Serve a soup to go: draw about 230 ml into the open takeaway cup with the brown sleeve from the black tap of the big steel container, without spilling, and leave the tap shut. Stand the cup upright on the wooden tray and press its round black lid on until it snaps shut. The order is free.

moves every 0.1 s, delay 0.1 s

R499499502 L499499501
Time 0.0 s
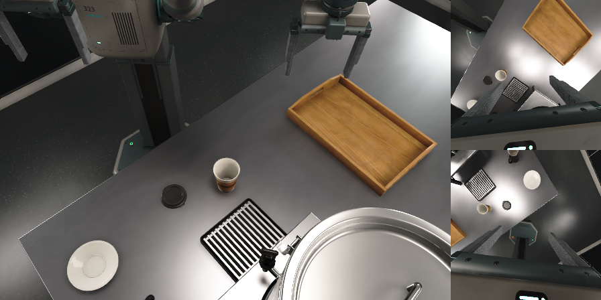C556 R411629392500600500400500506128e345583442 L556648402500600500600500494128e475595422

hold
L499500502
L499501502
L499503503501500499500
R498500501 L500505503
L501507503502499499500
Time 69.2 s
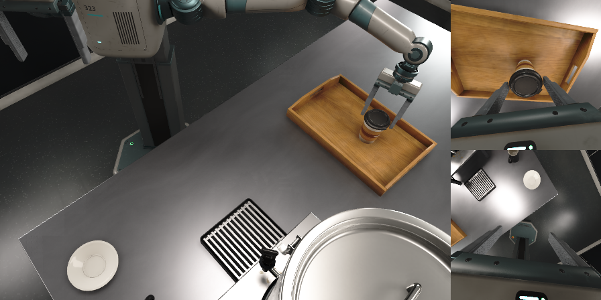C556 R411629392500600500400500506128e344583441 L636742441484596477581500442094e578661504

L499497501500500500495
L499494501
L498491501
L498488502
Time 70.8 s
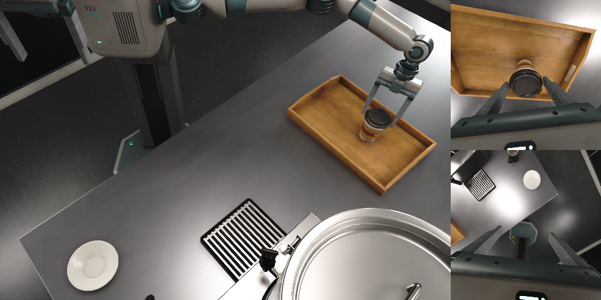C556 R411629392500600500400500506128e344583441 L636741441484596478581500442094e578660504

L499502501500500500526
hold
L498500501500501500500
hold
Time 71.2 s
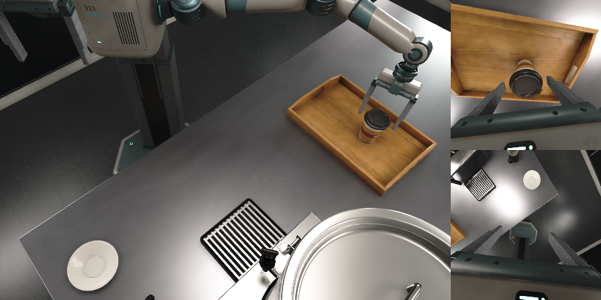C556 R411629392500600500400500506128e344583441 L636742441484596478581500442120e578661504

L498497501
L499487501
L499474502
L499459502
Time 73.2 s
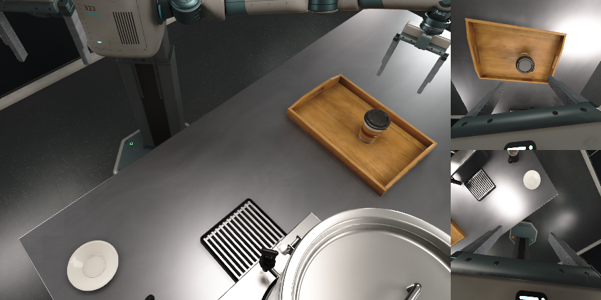C556 R411629392500600500400500506128e344583441 L639699445483596478581500441120e578657498

L496500502
hold
L496499502
hold
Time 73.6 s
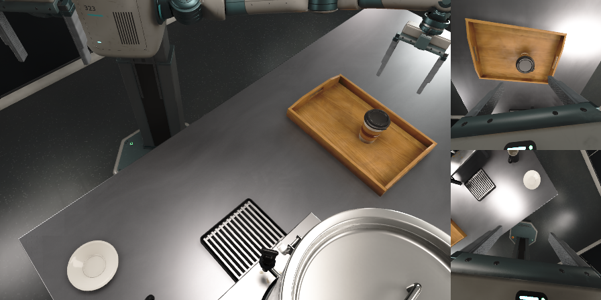C556 R411629392500600500400500506128e344583441 L639700445483596478581500441120e578657500

hold
hold
hold
hold
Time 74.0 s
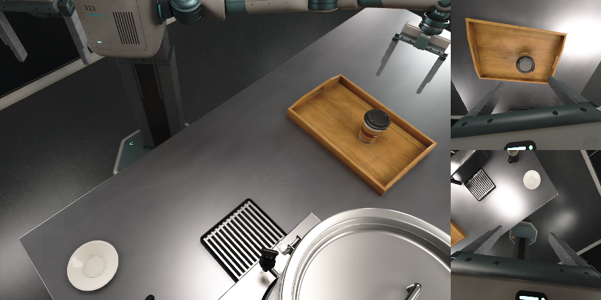C556 R411629392500600500400500506128e344583441 L639700445483596478581500441120e578657500

hold
hold
hold
hold
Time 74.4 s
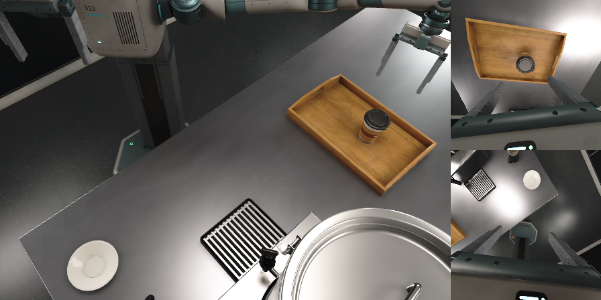C556 R411629392500600500400500506128e344583441 L639700445483596478581500441120e578657500

hold
hold
hold
hold
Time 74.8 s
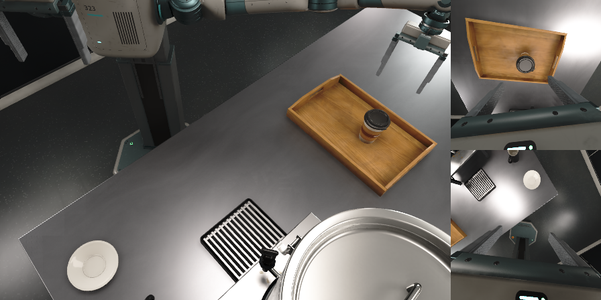C556 R411629392500600500400500506128e344583441 L639700445483596478581500441120e578657500

hold
hold
hold
hold
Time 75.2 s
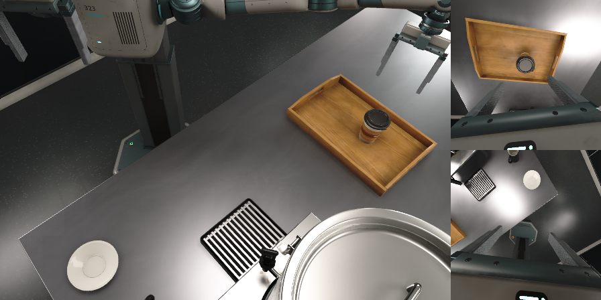C556 R411629392500600500400500506128e344583441 L639700445483596478581500441120e578657500

done
